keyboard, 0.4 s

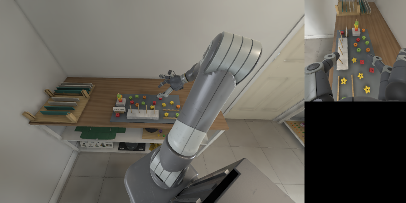R 55 555 594, -78 62 12, 16 1 99, 79, tips 0 -60 176, 30 124 158, 0 43 178, -30 125 157. Base. Head -33 49. Camera 788, 0 75 66, 100 0 0

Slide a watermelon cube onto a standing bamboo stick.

> d14 f17 w64 k3 e3 l15 x26 thumb 0 12 0 middle 0 -6 0
